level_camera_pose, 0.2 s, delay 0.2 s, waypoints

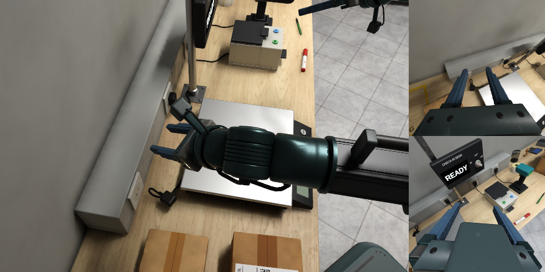R 300 498 798, -64 59 49, 72 25 64, 80. L -75 505 361, -58 62 54, 55 -20 81, 43. Camera 887, 0 81 59, 100 -1 0
R575624449436559549572525564080 L481626340442562554555480581043

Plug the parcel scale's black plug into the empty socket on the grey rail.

R575624450435558549572525564080 L481626341442561554553477582043
